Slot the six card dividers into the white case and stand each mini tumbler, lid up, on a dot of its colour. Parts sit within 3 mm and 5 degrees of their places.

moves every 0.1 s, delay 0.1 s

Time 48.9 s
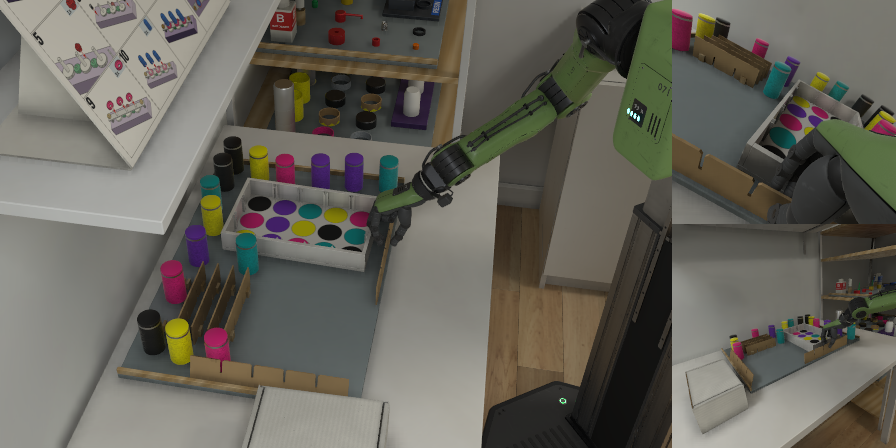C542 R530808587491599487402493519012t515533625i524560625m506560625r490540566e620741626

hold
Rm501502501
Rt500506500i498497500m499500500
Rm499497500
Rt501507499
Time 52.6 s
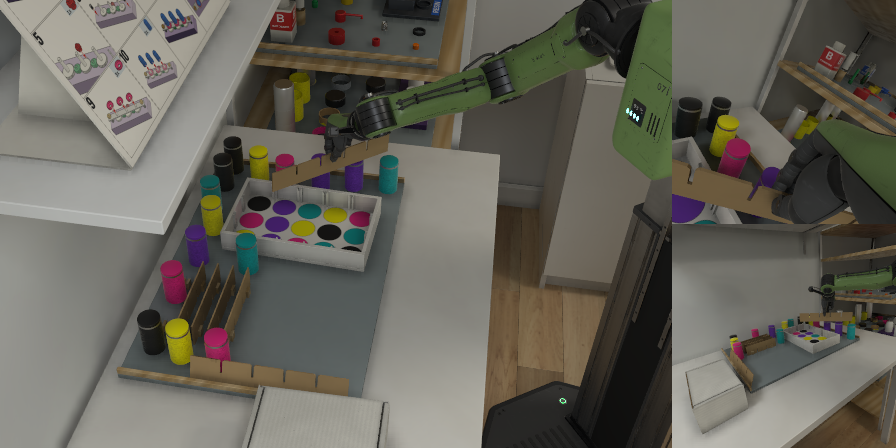C542 R500782629479597508477487596000t514541624i521554625m505558626r490540566e586733625

R496495515498519501500
R497495513498519501500
R499495512499518500500
R500494511499518500500
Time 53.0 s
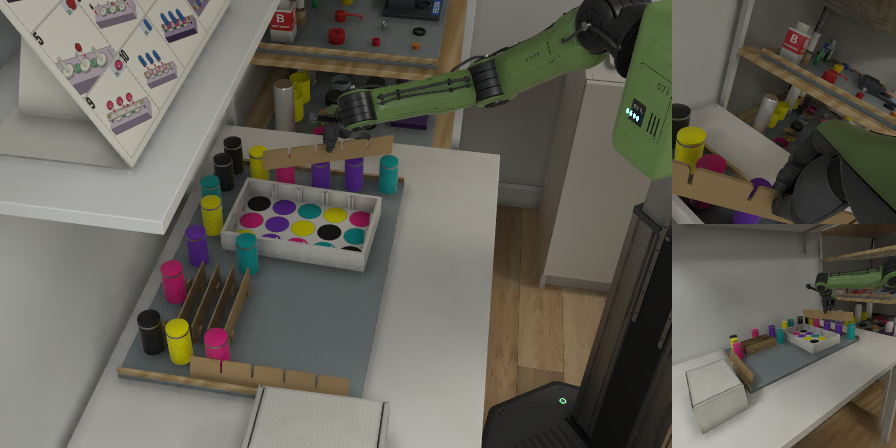C542 R499781635481598511501489599000t514541624i521554625m505558626r490540566e581733622

R501495509498519500500
R502496507498519500500
R503497506498517500500
R503505504498513500500
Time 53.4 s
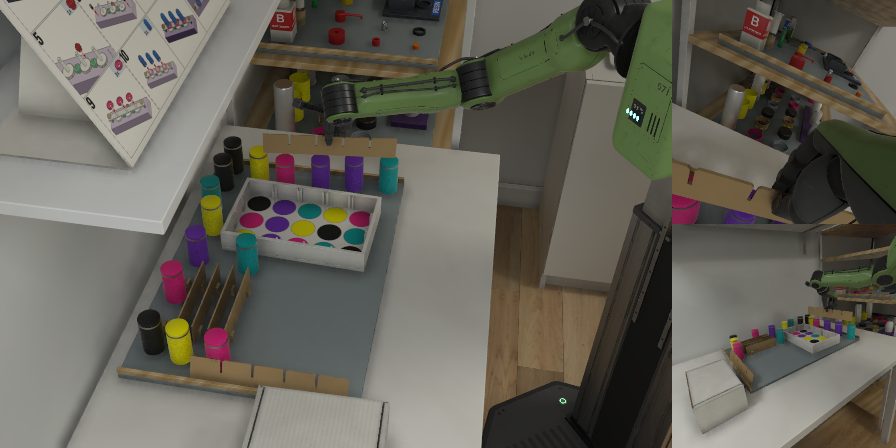C542 R499779639484598513531492595000t514541624i521554625m505558626r490540566e573731617

R502512502498509500500
R502510501
hold
R500500500500500500500
